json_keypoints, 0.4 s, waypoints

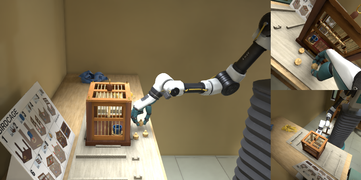R 480 -416 56, 0 0 -100, 98 -20 0, 17, tips 15 32 124, 24 64 125, 6 64 125, -10 41 59, -21 40 53. Base. Camera 981 560 621, -40 -85 -34, -91 41 5
{"arm": {"points": [480.0, -415.9, 175.6, 462.0, -412.1, 55.6, 498.4, -419.8, 55.7], "thumb": [15.3, 31.9, 123.8], "index": [24.0, 64.5, 124.8], "middle": [6.1, 63.8, 124.6], "ring": [-9.9, 40.9, 58.5], "little": [-21.4, 39.7, 53.0]}, "base": [0.0, 0.0, 0.000]}

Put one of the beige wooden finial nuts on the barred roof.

{"arm": {"points": [479.6, -415.8, 179.1, 468.8, -414.1, 59.1, 490.9, -418.4, 59.2], "thumb": [16.3, 43.4, 120.3], "index": [23.2, 58.4, 123.8], "middle": [6.1, 58.9, 122.7], "ring": [-9.9, 41.7, 56.3], "little": [-21.4, 40.9, 51.4]}, "base": [-0.1, -0.1, 0.000]}
